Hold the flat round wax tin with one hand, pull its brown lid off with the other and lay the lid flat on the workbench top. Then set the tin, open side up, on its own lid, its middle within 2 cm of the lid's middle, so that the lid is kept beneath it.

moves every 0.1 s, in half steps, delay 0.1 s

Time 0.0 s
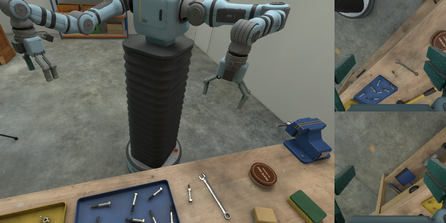C538 R383589408500600500587500451120e411550457 L558586381500600500587500451120e598523425

hold
L501500498500502500500
L503504490497506501500
L507510477492516503500
L513516460486528502500
L521522444480538499500
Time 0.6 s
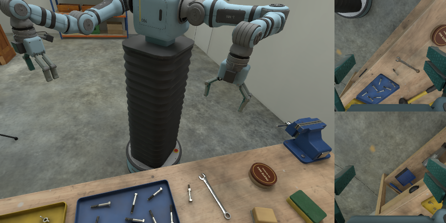C538 R383589408500600500587500451120e411550457 L559587378498600497583499444120e598524425

Re502500501 L529530432476548495500e502534501
L538536423471558490500e504548504
L550540417469564482500e498560504
L560546418469570473500
L570554425471574463500
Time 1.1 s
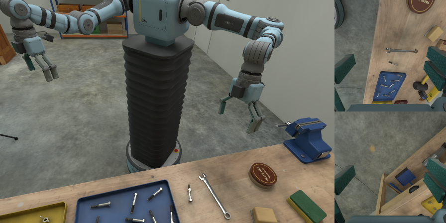C538 R383589408500600500587500451120e411550457 L569596359499597476545479413120e599536426

L576558437475574456500
L579562448479574447500
L582564460486574442500
L578566474492570440500
L571564486498566441500
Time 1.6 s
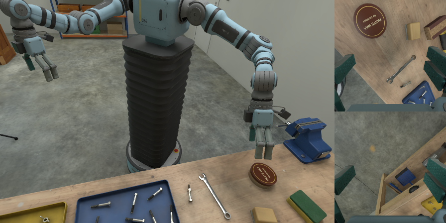C538 R383589408500600500587500451120e411550457 L589612346513590458469463412120e597552428

L563562498504560442500
L554556504508552448500
L539544506510542458500
L530534508510532467500
L519524507507522477500
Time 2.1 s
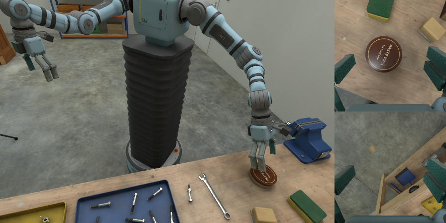C538 R383589408500600500587500451120e411550457 L603627345529583453422492438120e593564431

L509512504503512486500
hold
hold
R507502499500504496500 L503516499
R517506497501508489500 L504534496
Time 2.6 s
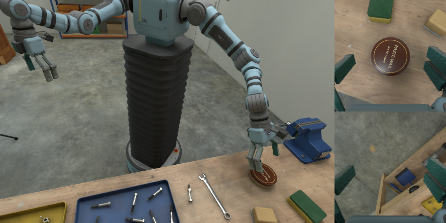C538 R383589408500600500587500451120e411550457 L605629346532582452417500445120e592566431

R527510495502512483500 L504548491
R531512495502516479500 L504554488
R529512496503514481500 L502546492
R521508497501510485500 L500532496
R512502499 L500514500
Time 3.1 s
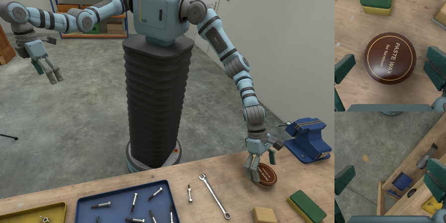C538 R390592406515599501580489441120e411548457 L606641344532582453417500445120e583574428

R504500502499502497500
hold
L500498500500500500460
L500500500500500500460
L500500500500500500460
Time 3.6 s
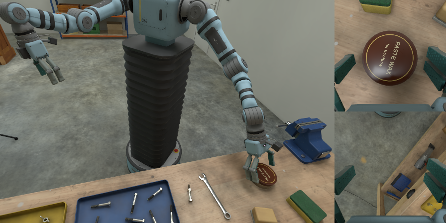C538 R391592406517599500579487440120e410548457 L606642344532582452417500445118e582575428

L500500500500500500466
hold
hold
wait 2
R507502499500504496500 L494484499500502504500
R518504500501508489500 L485468499501506507500
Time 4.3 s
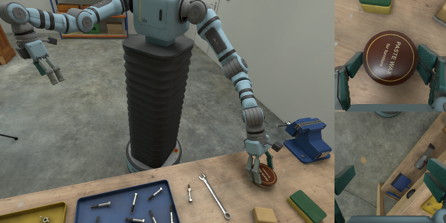C538 R391592406517599500579487440120e410548457 L606642344532582452417500445095e582575428

R530508499503514481500 L466450501501512512500
R539510497503518475500 L445438502501518516500
R544510497503522470500 L423438507504520520500
R546510496504524469500 L404446513505522522500
R546508496504522469500 L395460518505520522500
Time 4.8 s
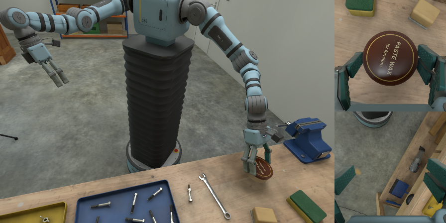C538 R400594405534594500567476430120e410547457 L595630344518585450412491454095e592567431

R547506494504522469500 L392468520505520522500
R545504495504522469500 L391472522505518522500
R545502495504522469500 L391476526503518521500
R545502495505522467500 L388478532502520523500
R545502495505522467500 L389478535502520523500
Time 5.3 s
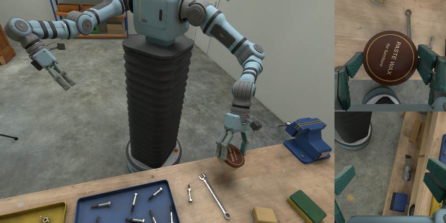C538 R412595403557582494543465417120e410551459 L567622349495587451408477468095e595562432

R542500496505522467500 L391478535504518524500
R542500496506520465500 L393478536503518521500
R540502495506520465500 L392478538503518521500
R539502497506520465500 L391476540500518522500
R538500499508520466500 L392474543499518524500
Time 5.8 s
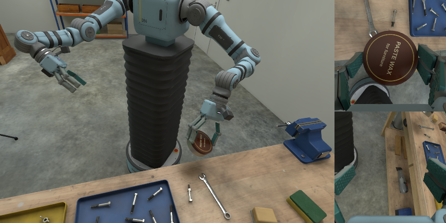C538 R423596402576563486516461409120e410559461 L540616359472585455410461482095e592567433

R538500499508520466500 L396472544499520524500
R538502499506520465500 L395470546502520523500
R538504499506520465500 L396470547500520522500
R538504501508520466500 L396470547499518524500
R537504502508520466500 L399470546499518524500
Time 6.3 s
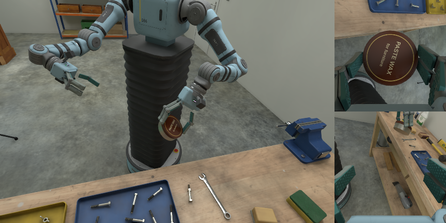C538 R433596401588540474488467406120e414572467 L513610370450577461417444496095e583579434

R536506504508518466500 L400468549500518522500
R535506506506518465500 L401466551502520523500
R537506507506520465500 L398464552501520525500
R535506506507520468500 L403466552502518523500
R534506508507518468500 L405468551500518522500
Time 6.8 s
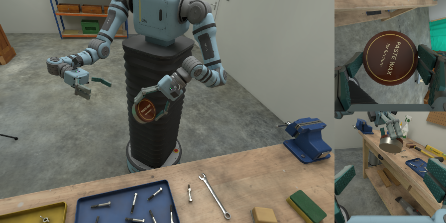C538 R442598401590517461464481409120e420585476 L487602382430566471430429508095e564593437

R531506509506516470500 L414470547501516521500
R526506506505512476500 L435474537501512516500
R518504504503508484500 L456480525501508512500
R510500503502504492500 L478490514501506507500
hold
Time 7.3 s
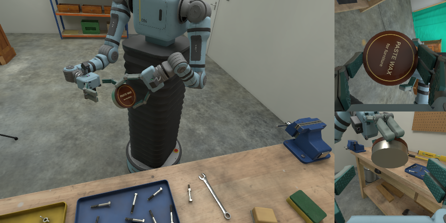C538 R449599403586499450450496414120e428594484 L468596393419555480442420515095e544600443

hold
R500500500
hold
R502500501498500499500
R512500495496500496500
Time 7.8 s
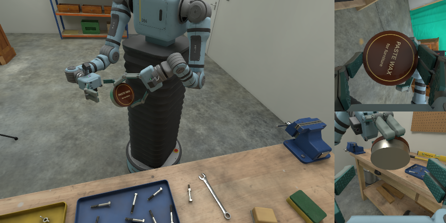C538 R450599403586498449449496414120e429594485 L467596393418554481444419516095e544600443

R522500486494500490500
R537500480490500484500
R543500477489500481500
R540500477491500482500
R531500482492500485500
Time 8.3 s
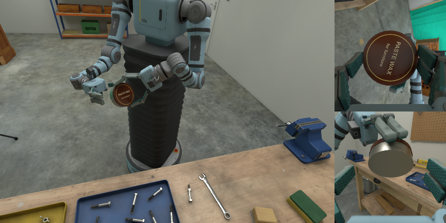C538 R457599399585485450449496414120e432592481 L467596393418554481443419516095e544600443

R522500486494500490500
R513500491496500494500 L499498502
R506500496
hold
hold
